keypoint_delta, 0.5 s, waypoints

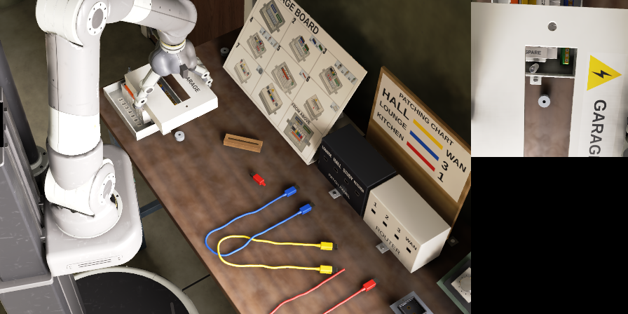R -161 1363 1289, -9 99 14, 84 0 54, 152, tips 0 -94 175, 30 88 178, 0 88 178, -30 89 177. Camera 1521, 0 79 62, 100 0 0

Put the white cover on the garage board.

R423548575522501514480500488t500521507i500490503m500489503r500490504
